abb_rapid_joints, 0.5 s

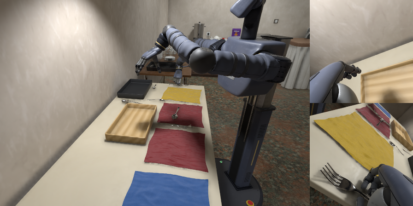R joints -28 92 -45 46 0 79 28, 169 -686 801, 0 0 -100, 38 93 0, 8, tips 17 31 106, 18 64 108, 7 43 74, -10 41 66, -22 39 60. L joints 98 6 -78 89 61 -97 78, 547 -72 1130, 0 0 -100, -100 0 0, 96, tips 15 12 123, 21 -106 124, 4 -106 125, -13 -107 122, -28 -104 102. Torso joints 702. Base. Camera 685 865 1409, -16 -88 -44, -98 18 -1
T_ROB_R: MoveAbsJ [-28.1,91.7,-45.4,46.3,0.2,78.7,28.4], vmax, fine, tool0;
T_ROB_R: g_MoveTo 7.9;
T_ROB_R: Set_thumb [17.3,30.8,106.3];
T_ROB_R: Set_index [17.9,63.9,108.2];
T_ROB_R: Set_middle [6.6,43.5,74.0];
T_ROB_R: Set_ring [-9.7,40.5,66.1];
T_ROB_R: Set_little [-21.5,39.2,59.9];
T_ROB_L: MoveAbsJ [98.2,6.4,-77.9,89.4,61.1,-97.3,78.1], vmax, fine, tool0;
T_ROB_L: g_MoveTo 96.0;
T_ROB_L: Set_thumb [15.1,12.0,123.1];
T_ROB_L: Set_index [21.1,-105.7,124.2];
T_ROB_L: Set_middle [4.0,-106.2,125.3];
T_ROB_L: Set_ring [-12.5,-106.9,121.6];
T_ROB_L: Set_little [-28.1,-104.4,102.2];
Set_torso [701.8];
Set_base [0.0,0.0,0.0];

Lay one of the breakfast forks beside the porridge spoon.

T_ROB_R: g_MoveTo 0.4;
T_ROB_R: Set_thumb [17.3,35.7,106.3];
T_ROB_R: Set_index [19.2,52.4,107.9];
T_ROB_R: Set_middle [6.5,44.1,73.9];
T_ROB_R: Set_ring [-9.7,40.6,66.1];
T_ROB_R: Set_little [-21.3,39.2,60.0];
